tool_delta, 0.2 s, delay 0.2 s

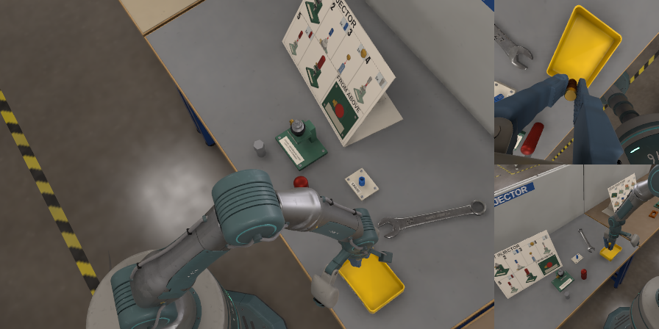R 29 1575 435, 0 100 1, -68 1 -74, 16. Base. Camera 1680, -14 90 41, 99 16 0

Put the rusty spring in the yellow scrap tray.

R544522535500501500496 B500500500
